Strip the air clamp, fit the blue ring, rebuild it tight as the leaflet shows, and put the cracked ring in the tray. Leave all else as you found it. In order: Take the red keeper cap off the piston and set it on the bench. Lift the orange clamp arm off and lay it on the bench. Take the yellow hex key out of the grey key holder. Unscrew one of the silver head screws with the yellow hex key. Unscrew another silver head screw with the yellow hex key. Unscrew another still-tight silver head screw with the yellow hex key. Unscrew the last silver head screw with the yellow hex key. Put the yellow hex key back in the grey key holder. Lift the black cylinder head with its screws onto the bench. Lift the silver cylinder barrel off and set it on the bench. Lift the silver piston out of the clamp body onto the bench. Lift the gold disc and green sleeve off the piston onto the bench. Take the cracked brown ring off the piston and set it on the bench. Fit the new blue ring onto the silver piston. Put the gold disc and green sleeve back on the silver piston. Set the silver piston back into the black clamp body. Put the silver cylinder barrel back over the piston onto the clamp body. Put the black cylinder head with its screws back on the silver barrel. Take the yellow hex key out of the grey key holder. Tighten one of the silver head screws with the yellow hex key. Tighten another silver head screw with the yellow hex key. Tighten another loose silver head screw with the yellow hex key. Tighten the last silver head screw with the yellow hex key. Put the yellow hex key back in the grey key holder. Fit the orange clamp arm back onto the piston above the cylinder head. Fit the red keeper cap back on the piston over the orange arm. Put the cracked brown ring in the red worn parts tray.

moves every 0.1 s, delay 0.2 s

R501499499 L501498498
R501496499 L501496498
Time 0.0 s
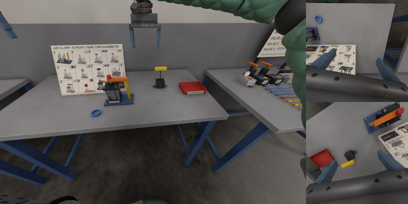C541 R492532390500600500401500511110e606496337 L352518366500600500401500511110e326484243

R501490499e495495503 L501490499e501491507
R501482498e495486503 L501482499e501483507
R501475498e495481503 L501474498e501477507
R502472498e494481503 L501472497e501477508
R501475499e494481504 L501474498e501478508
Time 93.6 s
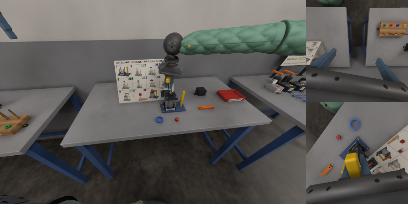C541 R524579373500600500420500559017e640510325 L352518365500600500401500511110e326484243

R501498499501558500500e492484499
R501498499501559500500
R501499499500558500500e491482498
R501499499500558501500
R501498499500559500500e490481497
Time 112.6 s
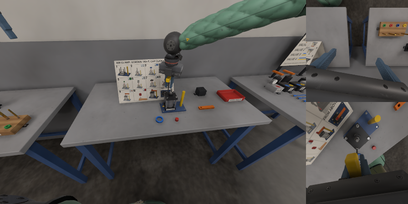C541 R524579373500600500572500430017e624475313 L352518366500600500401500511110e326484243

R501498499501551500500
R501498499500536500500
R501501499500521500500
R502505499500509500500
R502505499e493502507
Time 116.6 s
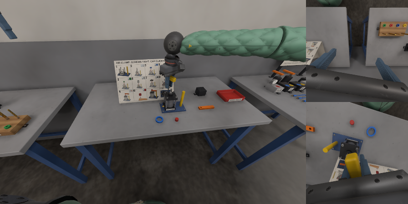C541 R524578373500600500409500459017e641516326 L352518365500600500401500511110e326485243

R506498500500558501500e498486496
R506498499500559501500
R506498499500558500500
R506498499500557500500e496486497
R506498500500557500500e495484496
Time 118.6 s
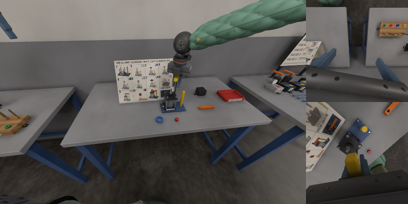C541 R535579375500600500575500434017e633477308 L352518366500600500401500511110e326485243

R506500499500558500500e478476494
R506500499500557500500e475476494
R505499499500549500500
R503499499500528500500
R502499499500508500500
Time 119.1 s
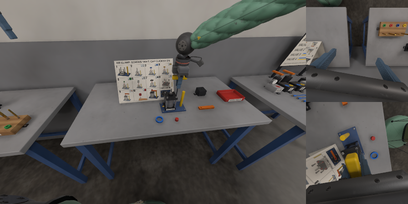C541 R538579375500600500483500402017e623463303 L352518366500600500401500511110e326484243

hold
hold
hold
R500499499501509500500
R500501499501516500500
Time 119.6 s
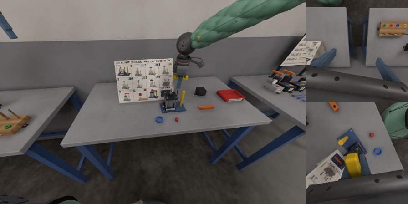C541 R538579375500600500476500403017e622462302 L352518366500600500401500511110e326484243

R500503499500512500500
R501505499500501500500
R501504500500482500500
R502504499500464501500
R502504499500455501500e532541520
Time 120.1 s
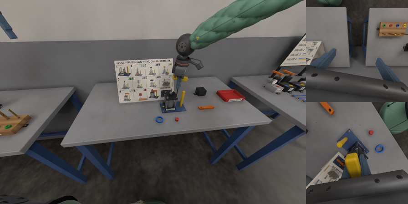C541 R538580376501600501471501404017e621462303 L352518366500600500401500511110e326484244

R501504499500453501500e542558525
R501503500500454500500e533553522
R501502499500454501500
R500501499500455501500
R500500499501457500500
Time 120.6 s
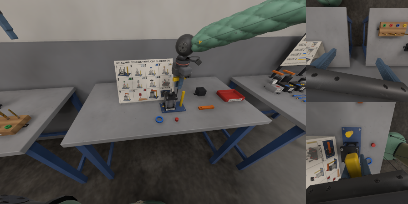C541 R538581376500600500551500414017e637483310 L352518366500600500401500511110e325484243

R500500499501472500500
R501500499500489501500
hold
hold
R501500499501476501500e501509506
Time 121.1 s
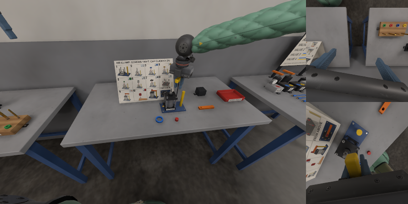C541 R538581376500600500581499441017e641488311 L352518366500600500401500511110e326485243

R501499499501453500500
R501499499500443500500
R501500499500442501500e506524510
R501500499500441501500
R500499499501442501500e505521508
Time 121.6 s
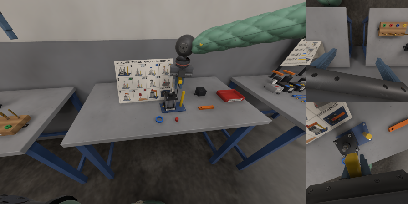C541 R538581375501600500597500523017e644495313 L352518366500600500401500511110e326485243

R500499499501442501500
R500499499500441501500e503521509
R500499499500441501500
R500500499500442501500e504519507
R501500499500442501500
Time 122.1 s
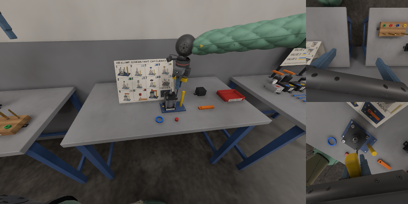C541 R538581375501600500538500592017e647505316 L352518366500600500401500511110e325485243

R500500499500443501500e502518507
R500499499500442501500
R500499499500441501500e501518507
R501499499500442501500
R501499499500442501500e501514505
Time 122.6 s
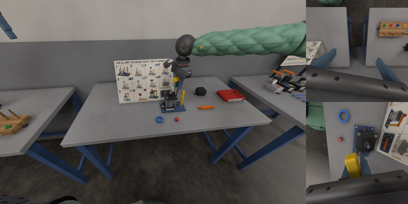C541 R538581375501600500438501578017e649513318 L352518366500600500401500511110e325485243

R501499499500441501500
R501499499500442501500e500515506
R501500499500443501500
R500500499500444500500e499514506
R500499499501449500500
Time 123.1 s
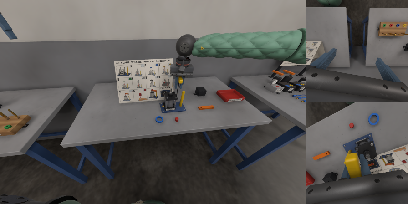C541 R538581375500600500401500483017e651520319 L352518366500600500401500511110e325485243

R500496499500479500500
R501492499500515501500e498496501
R501492498501540501500e496489500
R500495498501551500500e496489500
R500498498500555500500e495490501
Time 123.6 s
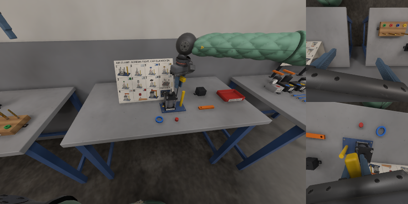C541 R538580375500600500405500470017e651520319 L351518365500600500401500511110e325485243

R501499499500555501500
R501499500500556501500e495489500
R501499499500556500500
R501498498500555500500e493487501
R501498498500555500500
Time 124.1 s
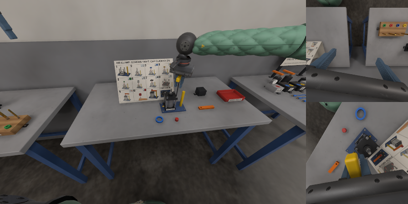C541 R538579375500600500431500572017e650513317 L352518366500600500401500511110e326485243

R501498499500556500500e493487500
R501499499500557500500
R501498499501557500500e492486500
R501498499501557500500
R501498499500558500500e491484500
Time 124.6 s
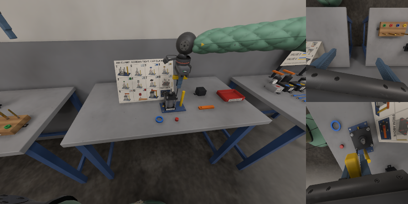C541 R538579375500600500518500598017e648505315 L352518366500600500401500511110e326485243

R500499499500559501500
R501498499500560500500e490482499
R501498499501559500500
R501498499501557500500e489482498
R501499499500559500500
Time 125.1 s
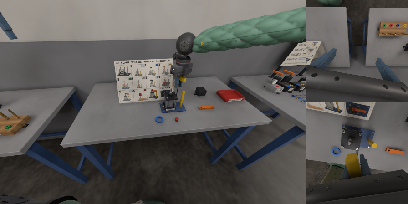C541 R538580375500600500595500532017e645496313 L352518366500600500401500511110e326485243

R501498499500557500500e486481499
R501498499500559500500
R501498499500559500500e484478497
R501499498500559500500
R501498498500558500500e482477497
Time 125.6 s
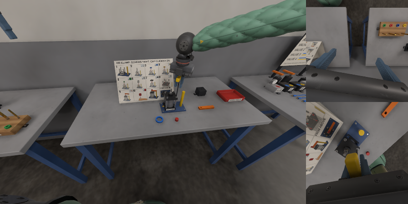C541 R538579376500600500573500431017e639484310 L352518366500600500401500511110e326485243

R501498499500552500500
R501498499501538500500
R501501499501523500500
R501504499500510501500
R501505499
